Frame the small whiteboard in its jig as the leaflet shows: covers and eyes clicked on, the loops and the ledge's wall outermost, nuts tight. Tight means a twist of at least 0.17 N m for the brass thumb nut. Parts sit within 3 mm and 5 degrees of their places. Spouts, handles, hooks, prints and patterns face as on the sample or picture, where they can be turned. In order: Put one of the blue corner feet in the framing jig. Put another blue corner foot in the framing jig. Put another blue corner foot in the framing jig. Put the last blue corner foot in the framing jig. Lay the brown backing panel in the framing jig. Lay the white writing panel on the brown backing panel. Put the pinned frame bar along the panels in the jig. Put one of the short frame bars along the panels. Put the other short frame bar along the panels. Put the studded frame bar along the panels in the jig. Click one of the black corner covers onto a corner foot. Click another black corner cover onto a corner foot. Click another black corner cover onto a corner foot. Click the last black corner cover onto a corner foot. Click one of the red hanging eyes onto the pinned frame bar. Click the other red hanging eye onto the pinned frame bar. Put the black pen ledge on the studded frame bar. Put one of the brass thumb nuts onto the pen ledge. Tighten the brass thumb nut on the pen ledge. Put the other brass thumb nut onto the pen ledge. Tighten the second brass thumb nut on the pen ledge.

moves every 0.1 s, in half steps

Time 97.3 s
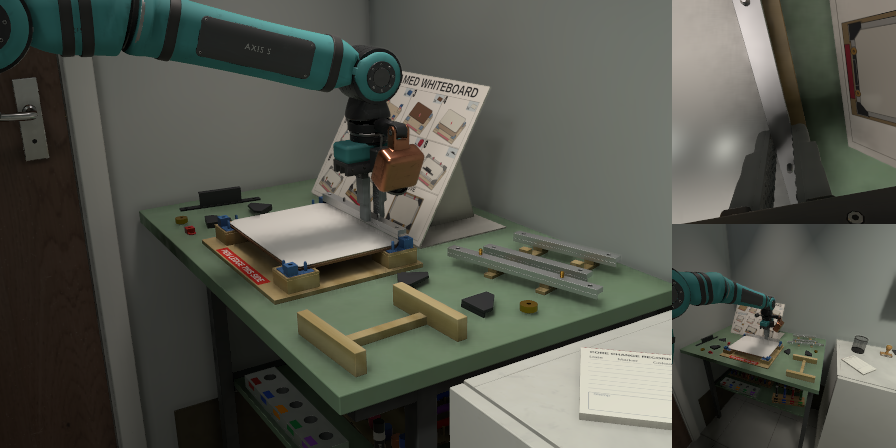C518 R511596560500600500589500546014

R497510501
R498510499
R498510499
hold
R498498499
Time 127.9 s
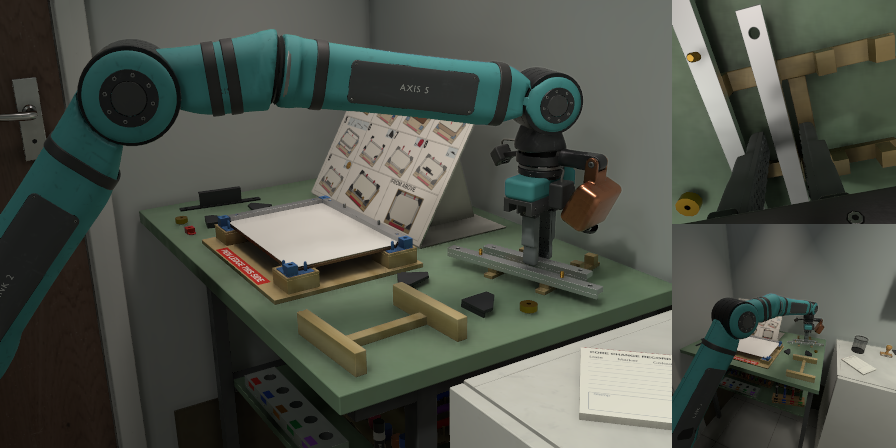C518 R569603522500600499574501568025

hold
hold
hold
R497496500501500499475
hold
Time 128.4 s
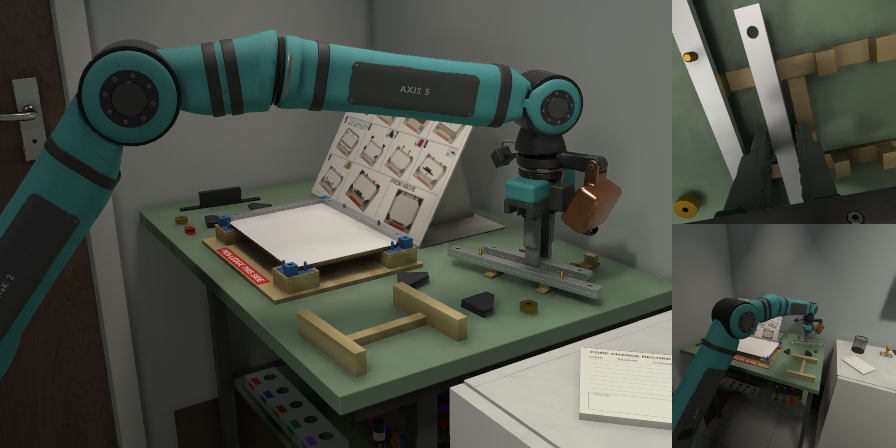C518 R569604522500600500574500568015

hold
R497496500500500500500
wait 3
R496478502
R493460502500496500500
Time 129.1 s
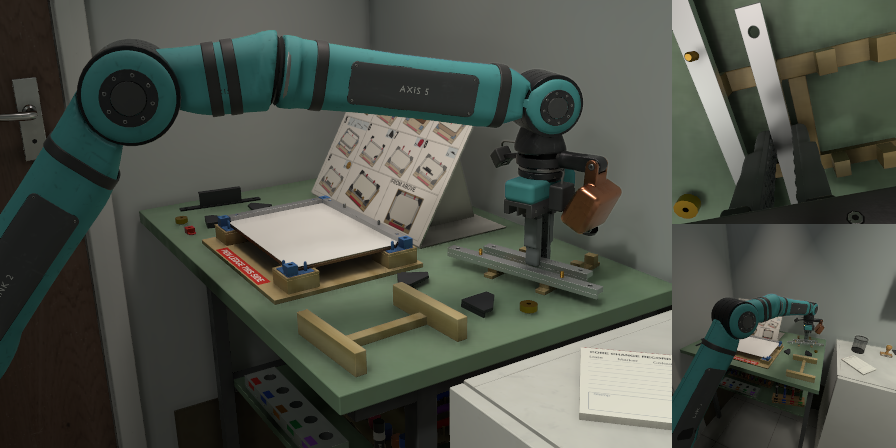C518 R569603522500600500574500568014

R482442502500484500500
R463438504500472500500
R438444504500460500500
R418454507500452500500
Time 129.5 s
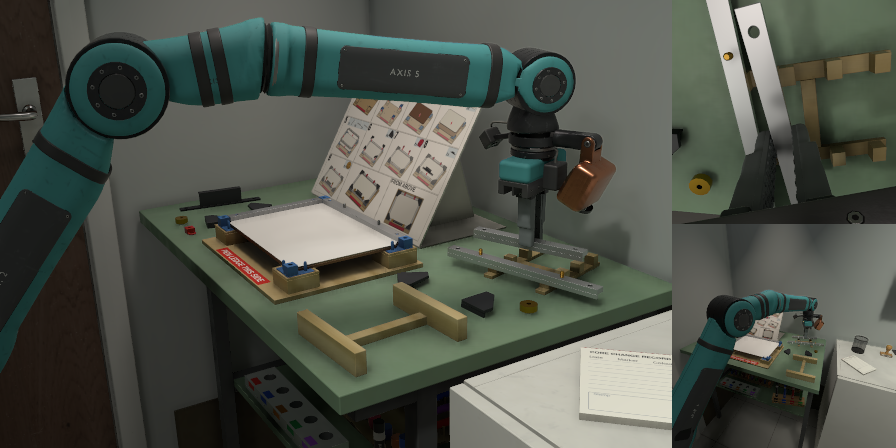C518 R565595523500600500566500575014

R403464508500448500500
R398472508500446500500
R395480507500446500500
R392484508500446500500
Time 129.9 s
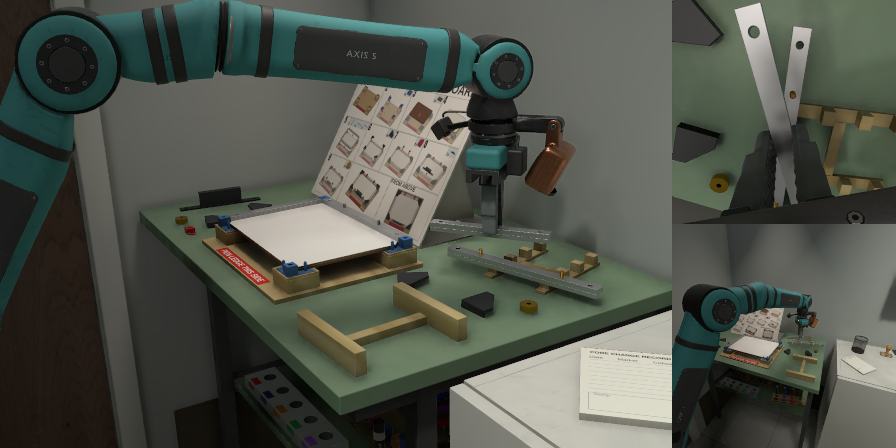C518 R550591524500600500542500591014

R392486509500446500500
R390486508500446500500
R392486508500446500500
R391486508500446500500
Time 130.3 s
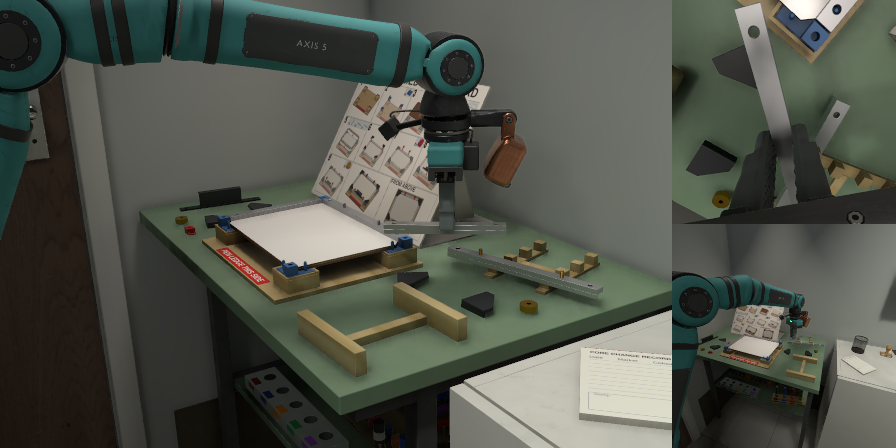C518 R534589525501600500515500599014

R392488508500446502500
R392488508500444502500
R392490508500444500500
R393494508500446500500
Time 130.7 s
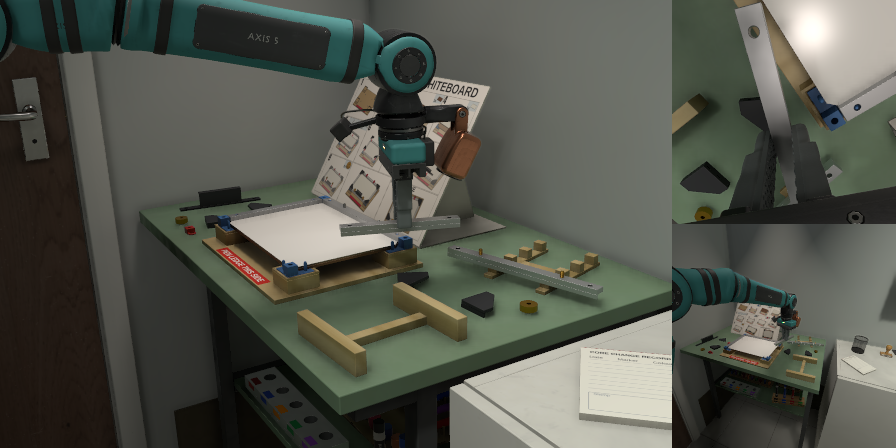C518 R518588526500600500485500599014

R398502509500448500500
R408514506500452500500
R432526505500462500500
R456532503502474501500
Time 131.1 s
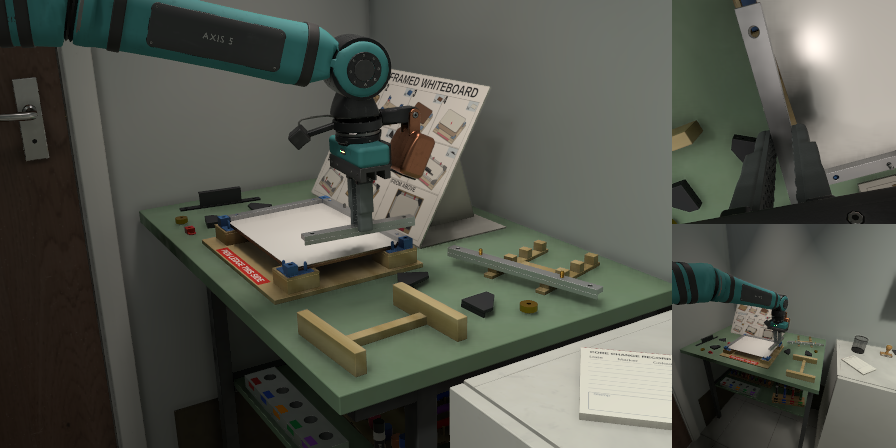C518 R505589527501600500462501593014

R477524503502484501500
R490514502
hold
hold
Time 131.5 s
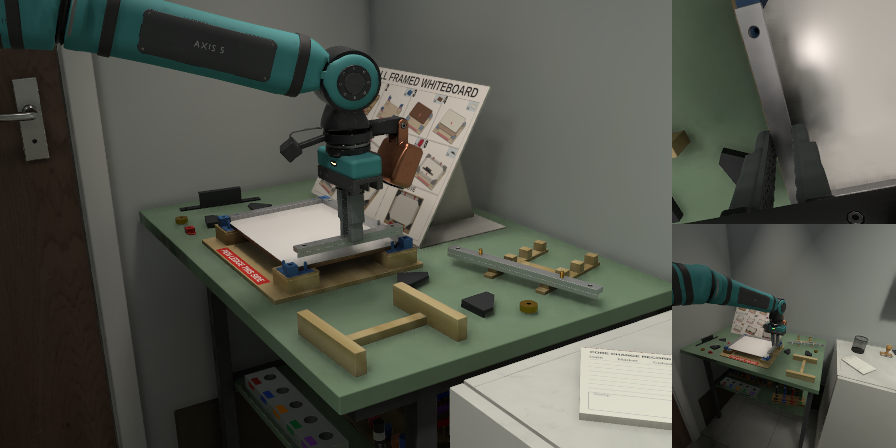C518 R501593527500600500454500589014

hold
R498498499
R498502499
R498506499
R496510498
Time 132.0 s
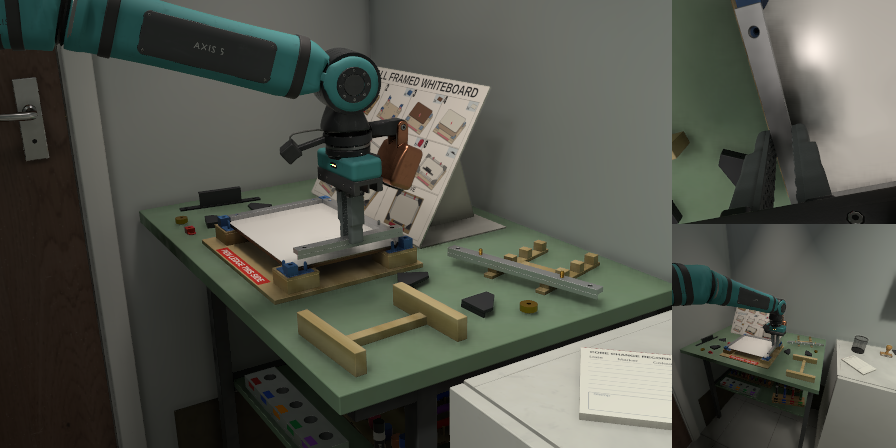C518 R501593527500600501454500589014

R496512498
R497512501
R497512501
R497512501
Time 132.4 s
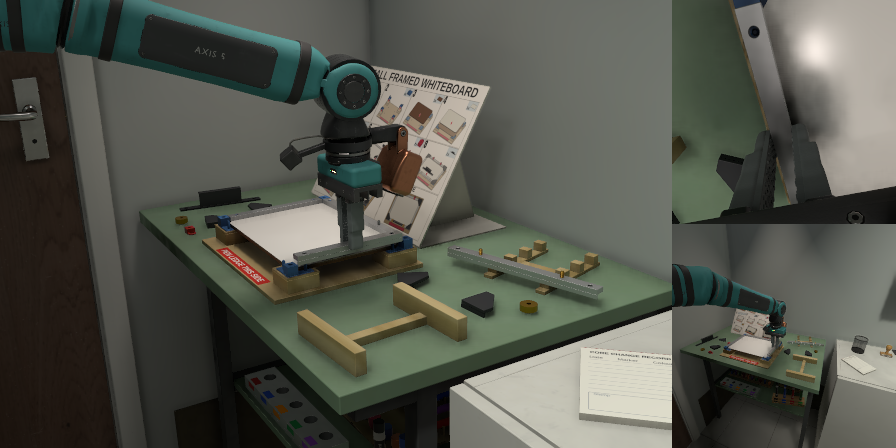C518 R501596527500600500454500589014

R497512501
R498512499
R498510499
R498508499
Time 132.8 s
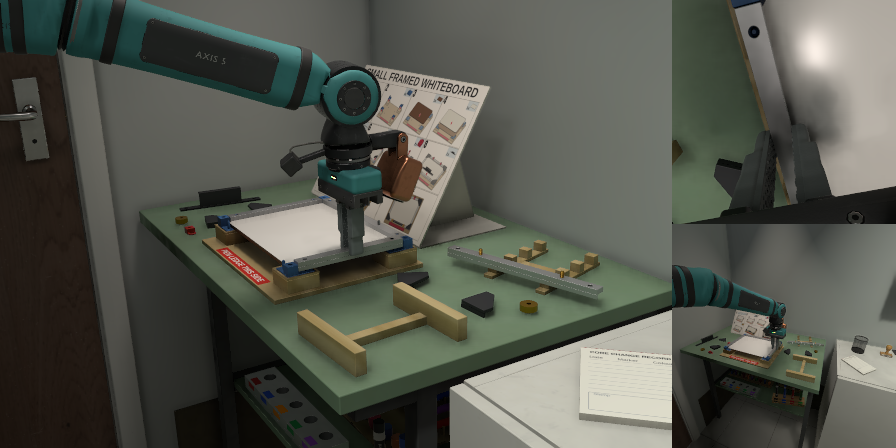C518 R501598527500600501454500589014

hold
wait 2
R497496501
hold
R497496501498500499510
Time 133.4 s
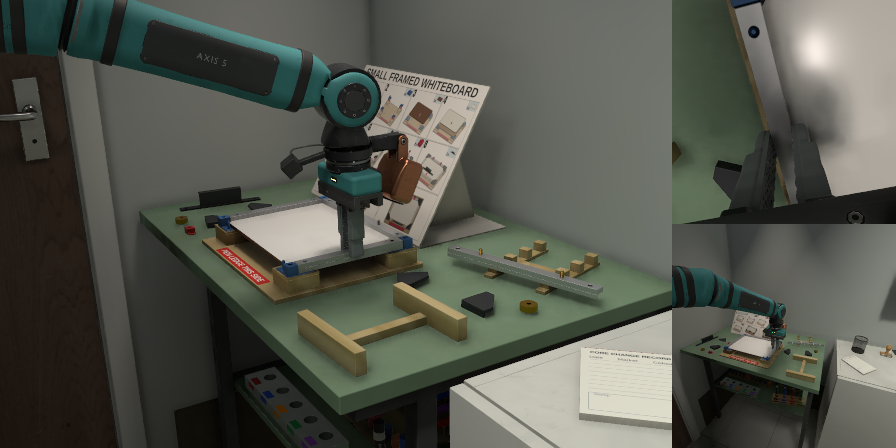C518 R501599527500600501454500589014

R497496501498500499508
hold
R497498501500500500500
hold
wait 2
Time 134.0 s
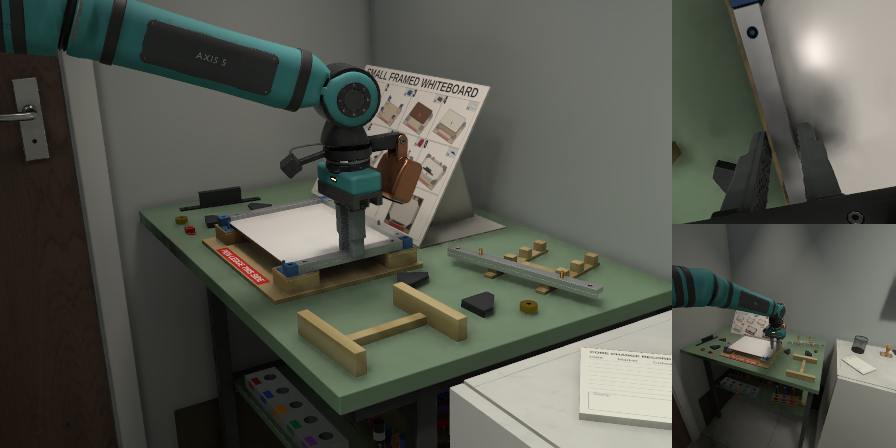C518 R501599527500600500454500589022

hold
R498480499500502500503
R503462499500506500500
R516448495500516500500
R534446490500528500500
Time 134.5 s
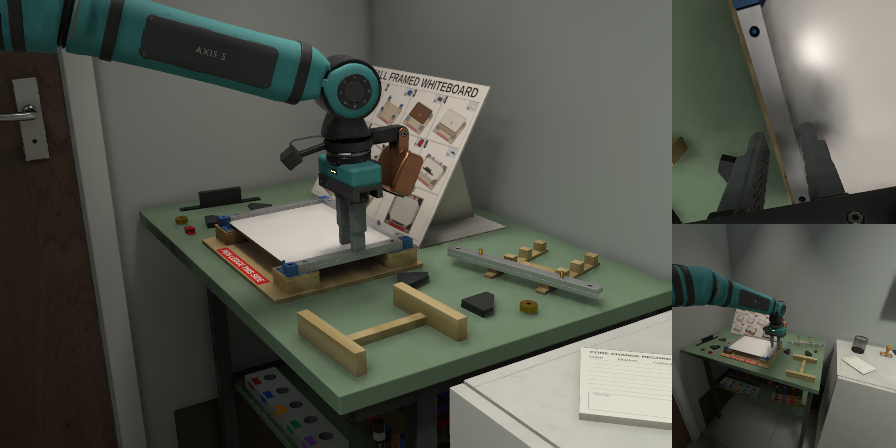C518 R501596527500600500455500589025

R559456484500540500500
R577466479500546500500
R590478476500550500500
R596488473500554500500
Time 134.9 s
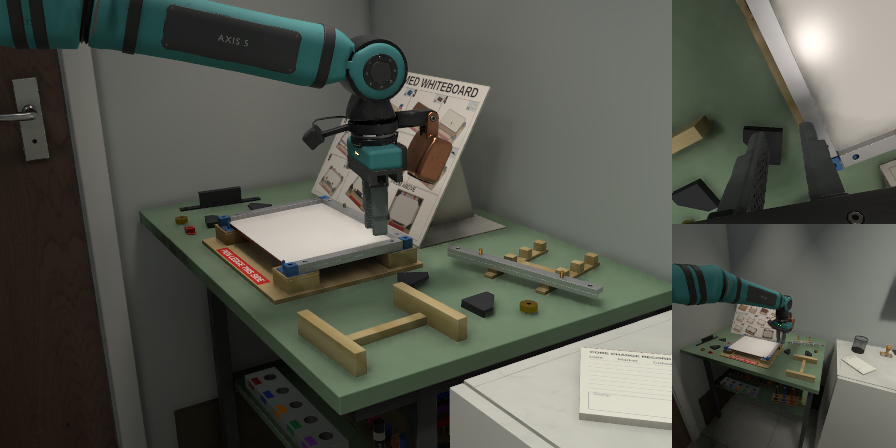C518 R512589524500600500477500597025

R599494472500554500500
R598498471500554500500
R599500472500554500500
R598500473500554498500
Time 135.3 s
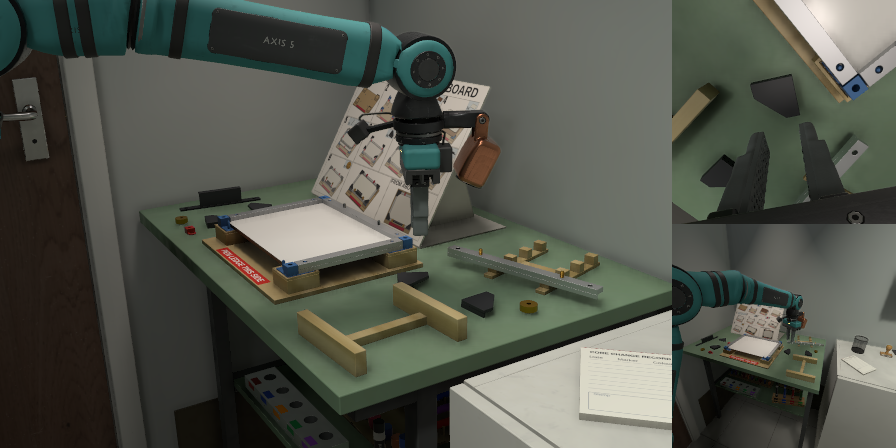C518 R528589520499600501506500600025

R599502474498554498500
R599502471498554498500
R598502472498554500500
R600502472500554500500
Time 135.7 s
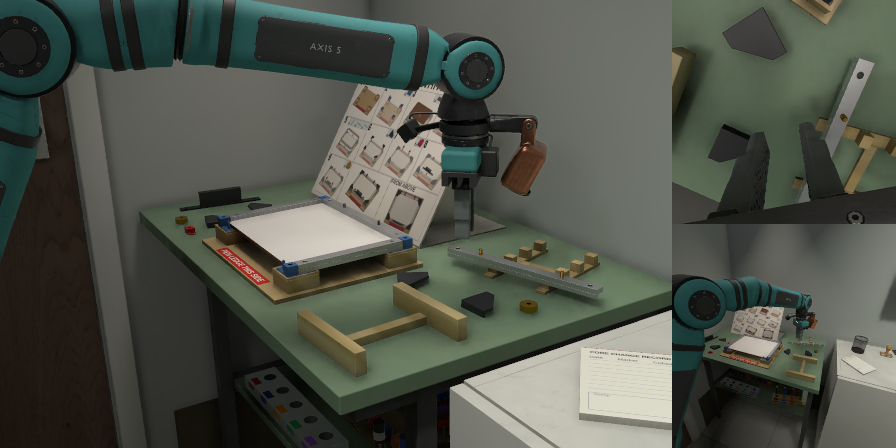C518 R543589516500600500534500594025

R599504473500554500500
R598508474499554498500
R593516475499552498500
R583524478499550498500
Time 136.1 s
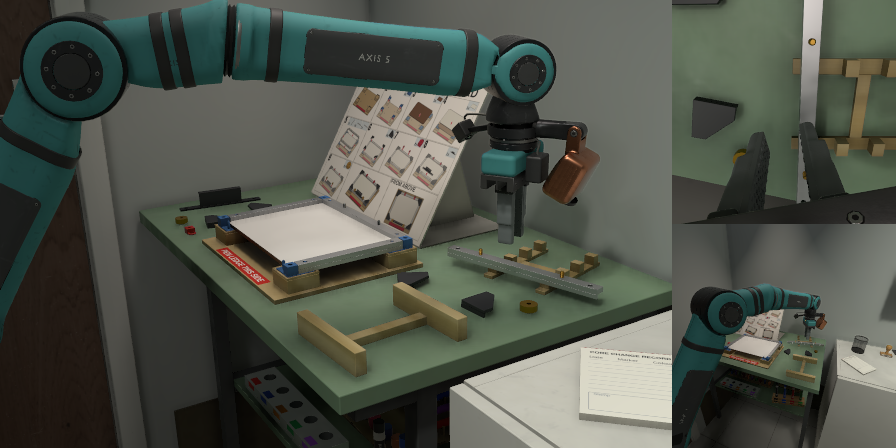C518 R558591512500600500559500581025

R563532484500540500500
R539534488500530500500
R519524493
hold
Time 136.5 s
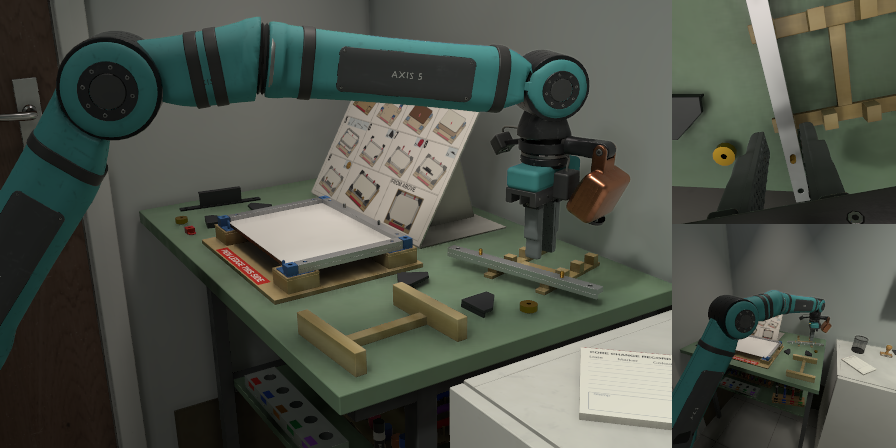C518 R567596509499600500573501568025

R500502500
hold
hold
R497510500
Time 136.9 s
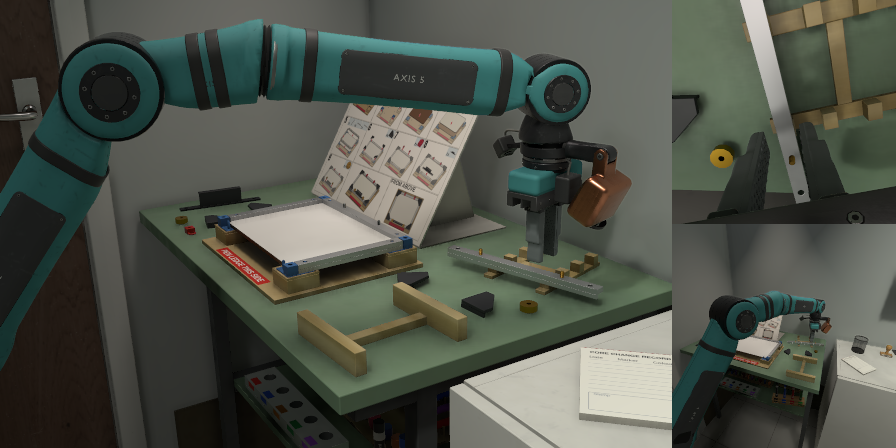C518 R567597509500600500574500568025

R497524500
R497536500
R497538500
R499528501
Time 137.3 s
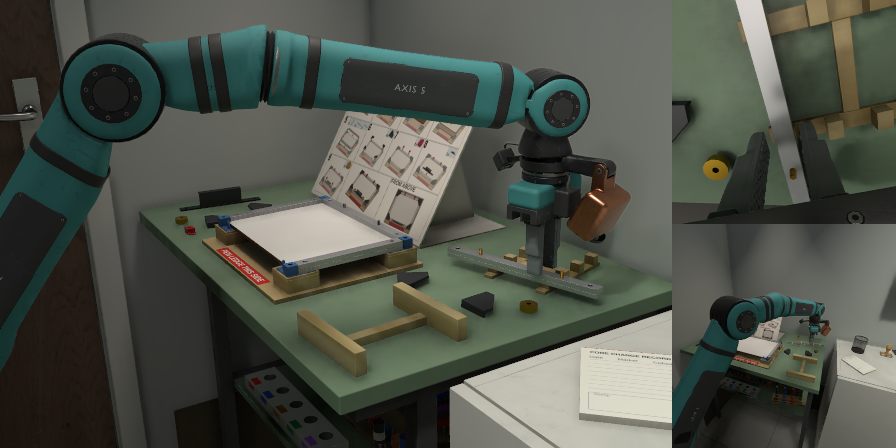C518 R567602509500600500574500568025

hold
hold
R497498500
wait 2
R497496500500500500475
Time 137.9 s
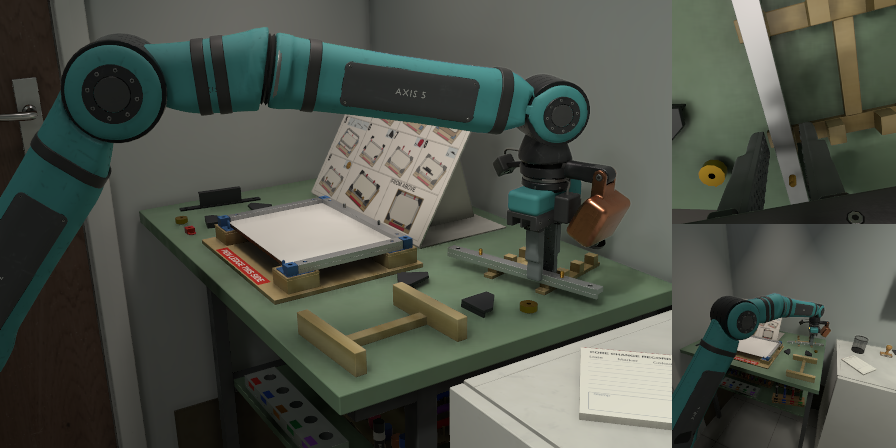C518 R567604509500600500574500568025

hold
hold
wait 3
R497480500
R493462502
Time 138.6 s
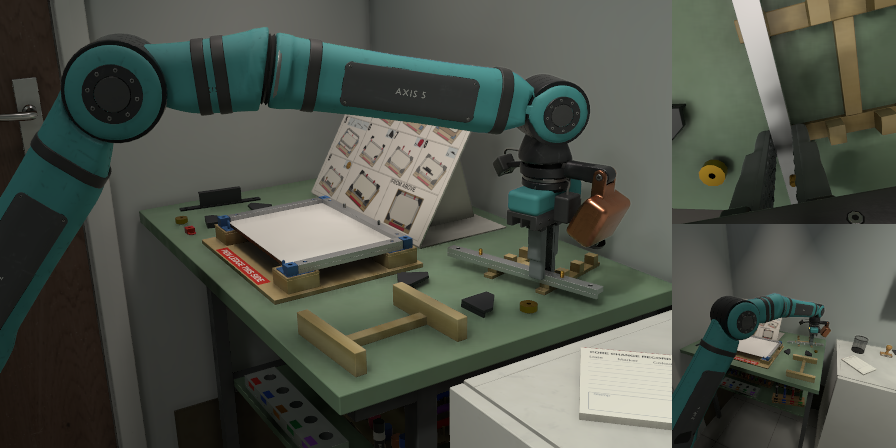C518 R567603509499600500574500568015

R480444507501502499500
R461436510501504499500
R430440520500508500500
R399450528500508500500
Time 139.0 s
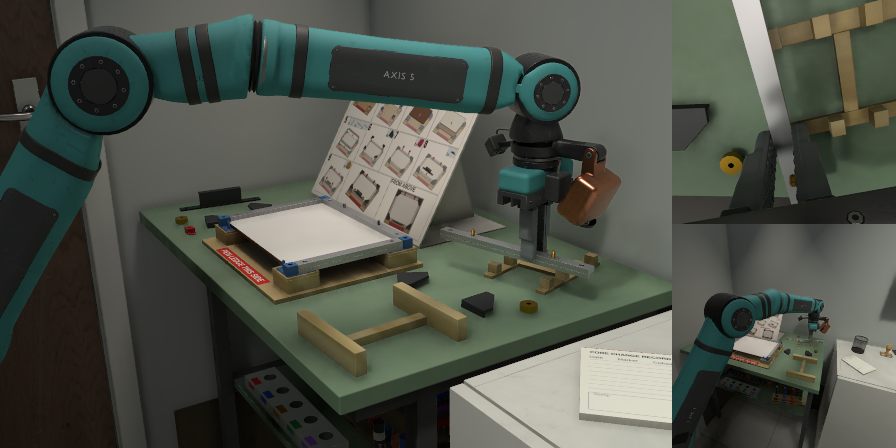C518 R563595511500600500575500566015

R375464536500510500500
R361472539500510500500
R354480540500510500500
R353486540499510502500
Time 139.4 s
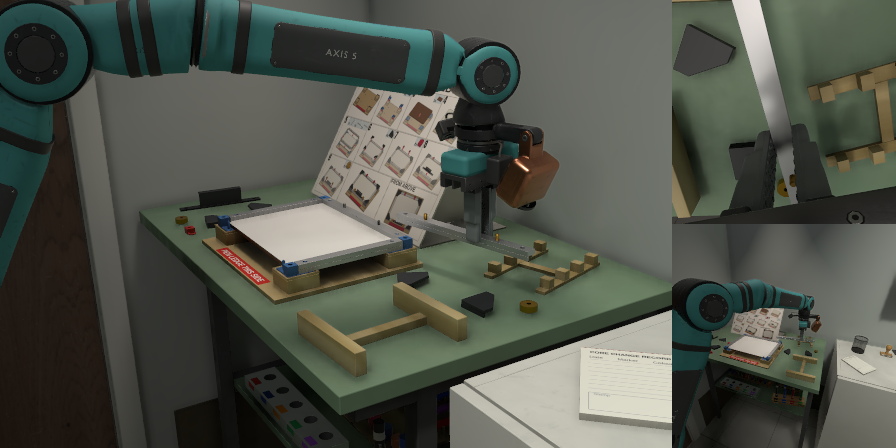C518 R544591516500600500578500562015

R354488540499510502500
R351488542499510502500
R353488540500510500500
R352488540502510501500
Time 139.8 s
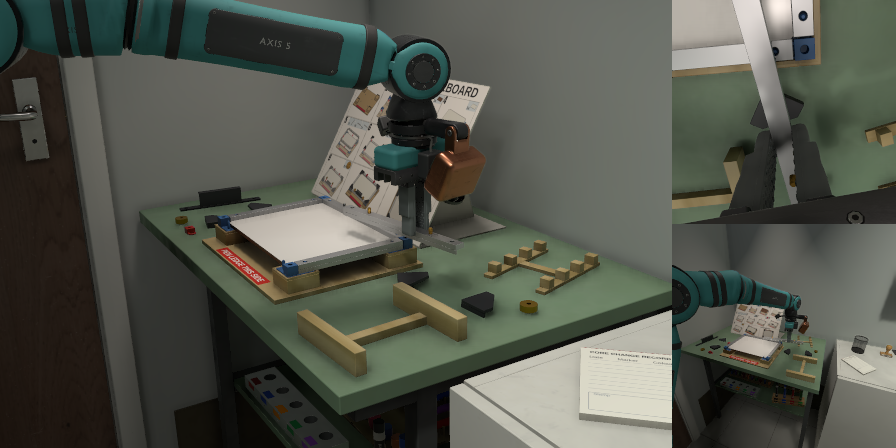C518 R522589522500600500582500558015

R352488540502510501500
R352488542502510501500
R352488541500510500500
R352488540500510500500
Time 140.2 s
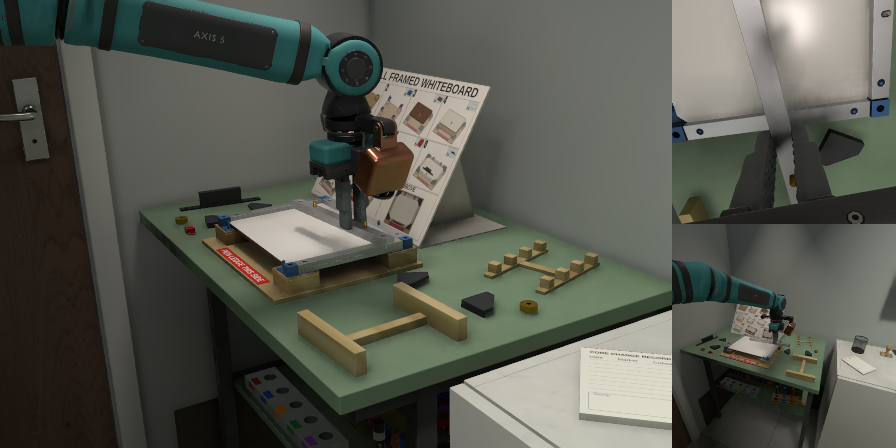C518 R499588528500600500585500553015

R354490540499510502500
R356494541501510503500
R369504536501510503500
R388514530502508501500
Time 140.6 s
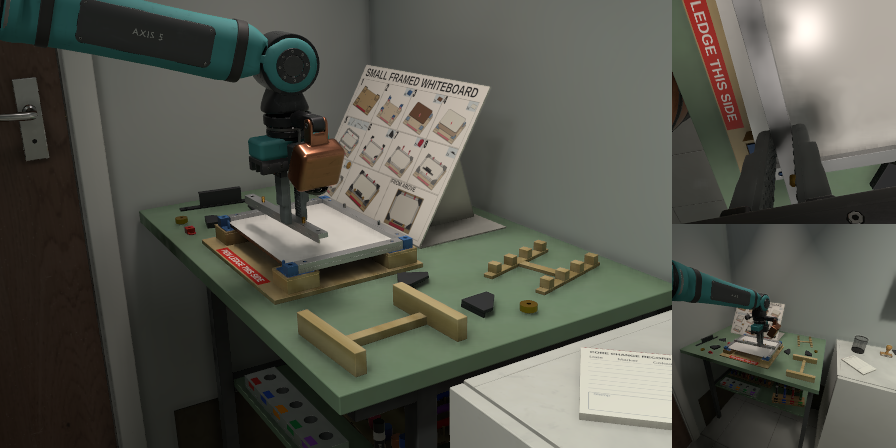C518 R478587535500600500587500549015

R422526521
R452534513500504500500
R477528506
hold
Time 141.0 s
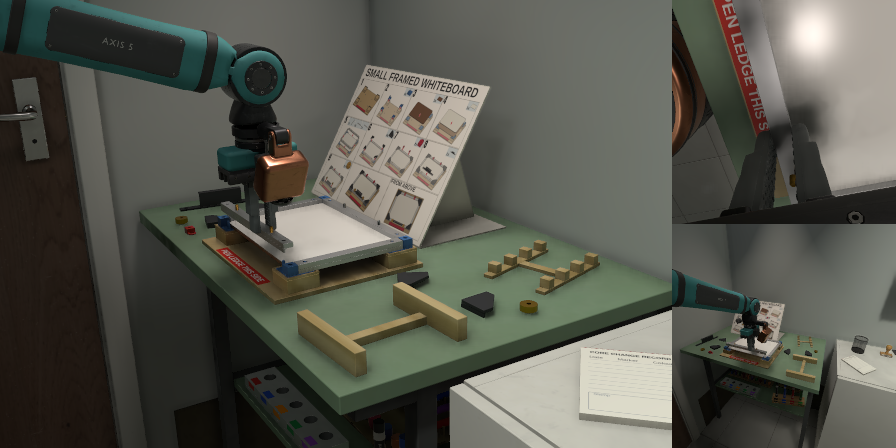C518 R468592537500600500589500546015

hold
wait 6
R499498497
hold
hold
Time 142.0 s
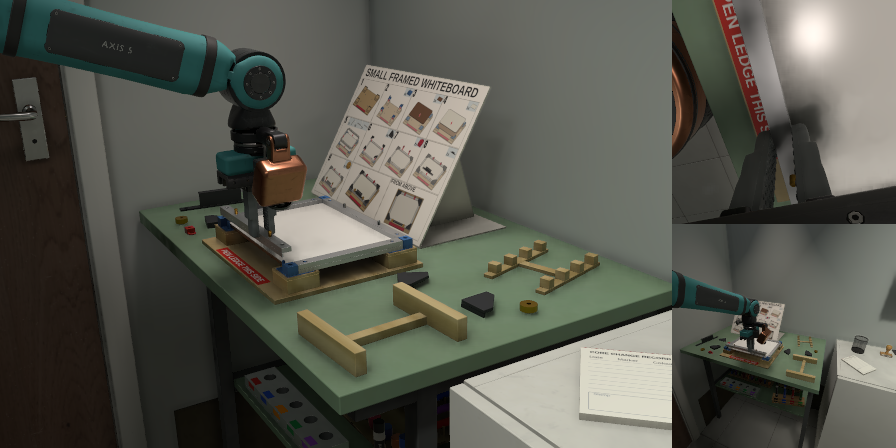C518 R467593537500600500589500546015

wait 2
R500500500
R498504499
R498508499
R498512499
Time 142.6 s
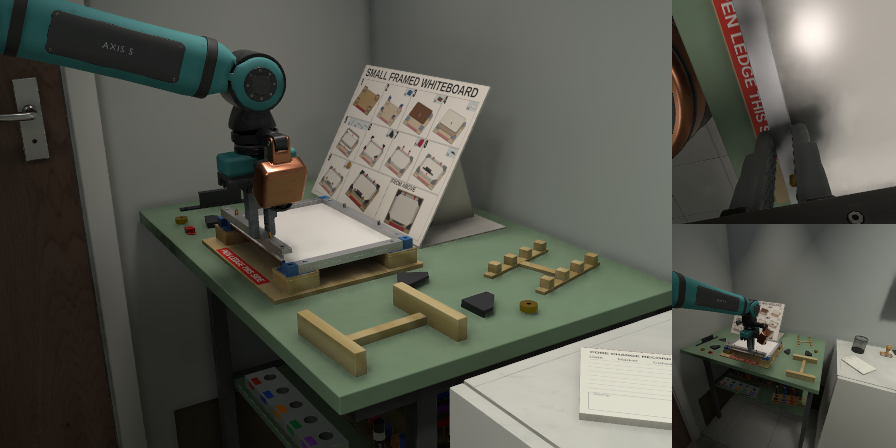C518 R468594537500600500589500546015

R498512499
R498512499
R498512499
R498512499
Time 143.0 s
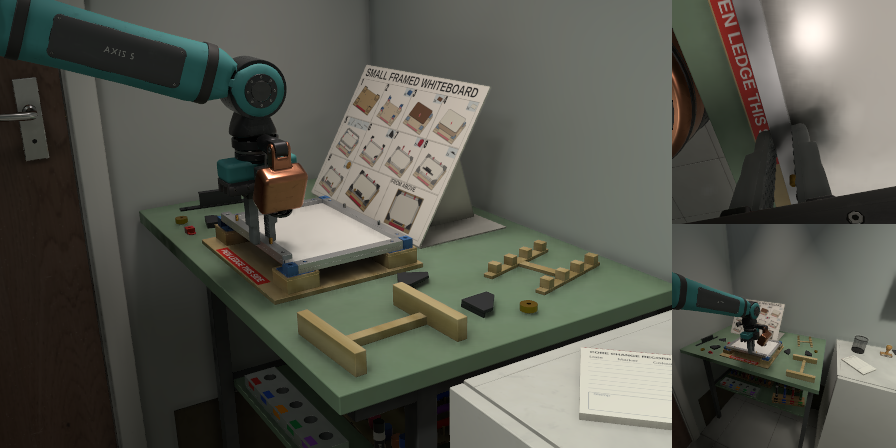C518 R468596537500600500589500546015

R498512499
R498512499
R498510499
hold
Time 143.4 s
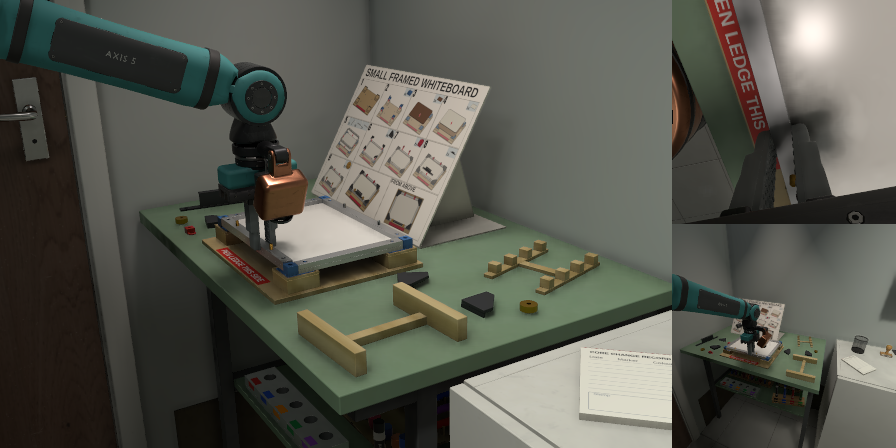C518 R468598537500600500589500546015

hold
hold
hold
R498498499500500500510
R498498499500500500508
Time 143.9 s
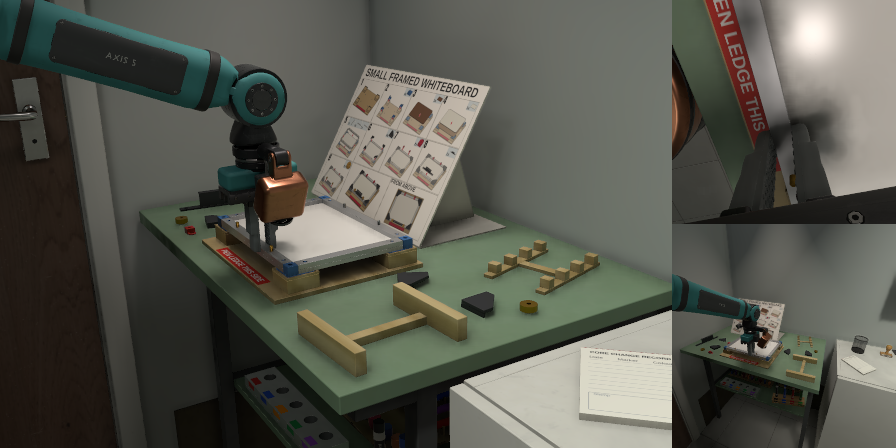C518 R468599537500600500589500546021

hold
hold
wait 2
R498480499500500500535
R498464504500498500500
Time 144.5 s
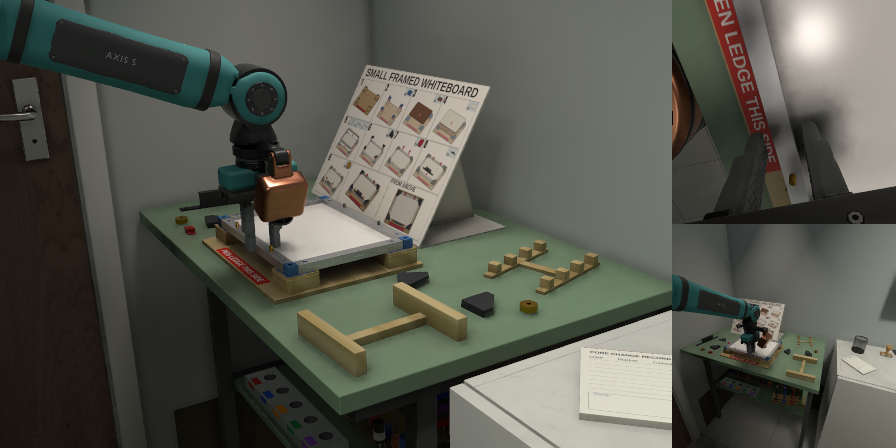C518 R468598537499600500589501546039

R492450516500494500500
R483448536500488500500
R470458566500482500500
R455470594500476500500
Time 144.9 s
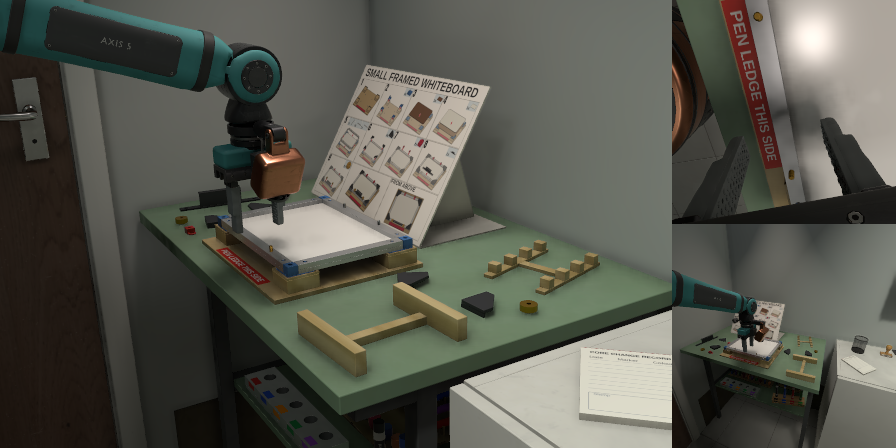C518 R465591543499600500586501552058

R447486615500472500500
R442496627500470500500
R439506633500468500500
R439510634503468500500
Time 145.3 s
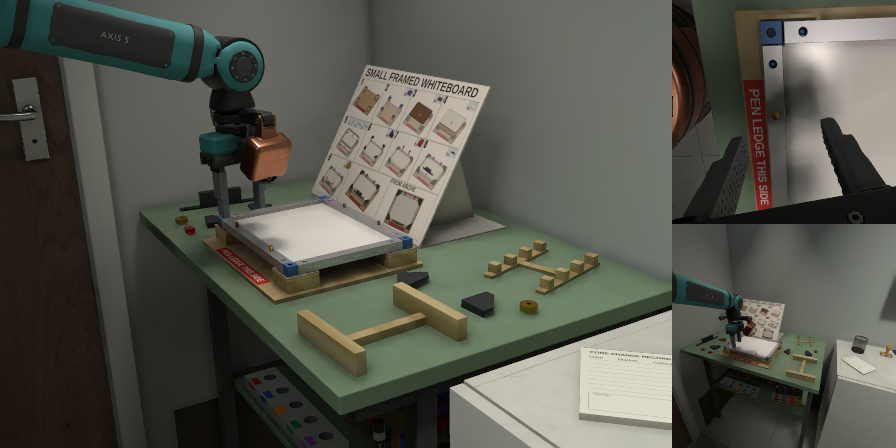C518 R457590562500600499577501564058

R438512635503468500500
R438512634503468500500
R438514634501468501500
R440516633501468501500
